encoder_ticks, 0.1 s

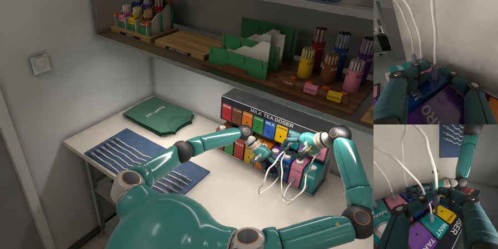R joints 113 80 -57 84 132 -76 -48, 575 -173 244, 14 73 -67, 4 67 74, 8, tips 0 -12 143, 12 12 145, -12 14 146. L joints 108 25 -54 47 112 -67 -65, 637 -141 58, -5 -77 -63, 17 62 -77, 21, tips 0 20 145, 12 -18 146, -12 -19 147. Torso joints 368. Base. Camera -519 -417 1060, 70 46 -55, 55 -84 0
3331,2958,1403,3009,3553,1187,1502,8,0,-12,143,12,12,145,-12,14,146,3272,2330,1433,2587,3318,1289,1311,21,0,20,145,12,-18,146,-12,-19,147,368,0,0,2048

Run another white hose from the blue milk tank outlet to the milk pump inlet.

3331,2956,1403,3009,3552,1188,1504,0,0,2,137,12,3,141,-12,1,141,3257,2378,1432,2679,3309,1298,1366,21,0,19,146,12,-18,147,-12,-18,147,368,0,0,2048
